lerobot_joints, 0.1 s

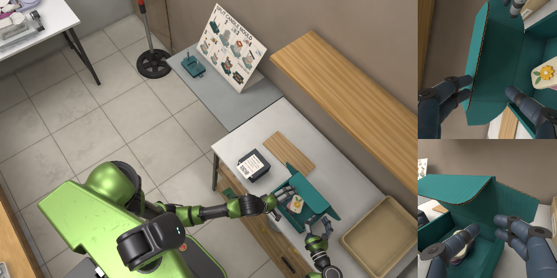R joints 32 6 94 79 -98 17, 607 -295 949, 89 38 -26, 40 -92 1, 20, tips 0 -19 145, 12 18 146, -12 19 147. L joints -40 8 101 -8 -65 23, 601 -142 970, 92 -37 -11, -16 -9 -98, 49, tips 0 35 145, 12 -30 146, -12 -31 147. Torso joints 617. Base. Camera 74 -147 2271, 32 31 -90, 70 -71 1
{"right_j1.pos": 32.1, "right_j2.pos": 5.8, "right_j3.pos": 93.6, "right_j4.pos": 79.2, "right_j5.pos": -97.9, "right_j6.pos": 17.1, "right_grip.pos": 16, "right_thumb_x.pos": 0.0, "right_thumb_y.pos": -19.2, "right_thumb_z.pos": 145.5, "right_index_x.pos": 11.5, "right_index_y.pos": 17.9, "right_index_z.pos": 146.2, "right_middle_x.pos": -11.5, "right_middle_y.pos": 18.6, "right_middle_z.pos": 147.0, "left_j1.pos": -39.7, "left_j2.pos": 7.6, "left_j3.pos": 100.9, "left_j4.pos": -7.7, "left_j5.pos": -64.9, "left_j6.pos": 22.5, "left_grip.pos": 38, "left_thumb_x.pos": 0.0, "left_thumb_y.pos": 35.2, "left_thumb_z.pos": 145.2, "left_index_x.pos": 11.5, "left_index_y.pos": -29.9, "left_index_z.pos": 146.0, "left_middle_x.pos": -11.5, "left_middle_y.pos": -31.1, "left_middle_z.pos": 146.6, "t1.pos": 617.4, "forward.pos": 0.0, "left.pos": 0.0, "turn_left.pos": 0.0}

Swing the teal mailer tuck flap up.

{"right_j1.pos": 34.3, "right_j2.pos": 6.6, "right_j3.pos": 89.5, "right_j4.pos": 83.8, "right_j5.pos": -92.5, "right_j6.pos": 10.3, "right_grip.pos": 16, "right_thumb_x.pos": 0.0, "right_thumb_y.pos": -19.4, "right_thumb_z.pos": 145.5, "right_index_x.pos": 11.5, "right_index_y.pos": 18.2, "right_index_z.pos": 146.3, "right_middle_x.pos": -11.5, "right_middle_y.pos": 18.4, "right_middle_z.pos": 146.8, "left_j1.pos": -30.3, "left_j2.pos": 6.5, "left_j3.pos": 102.6, "left_j4.pos": 15.1, "left_j5.pos": -65.0, "left_j6.pos": 16.2, "left_grip.pos": 39, "left_thumb_x.pos": 0.0, "left_thumb_y.pos": 35.4, "left_thumb_z.pos": 145.3, "left_index_x.pos": 11.5, "left_index_y.pos": -34.1, "left_index_z.pos": 146.6, "left_middle_x.pos": -11.5, "left_middle_y.pos": -28.4, "left_middle_z.pos": 146.4, "t1.pos": 617.4, "forward.pos": -0.2, "left.pos": -0.1, "turn_left.pos": 0.0}
